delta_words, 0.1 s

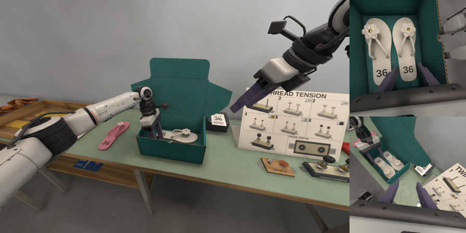R 228 193 345, -21 88 42, 89 0 45, 60. L -76 443 403, 22 96 -19, -15 -16 -98, 70. Base. Head 4 34. Camera 468, 0 57 82, 100 0 0

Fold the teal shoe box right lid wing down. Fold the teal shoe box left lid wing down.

L up 21 B500500500 E501500
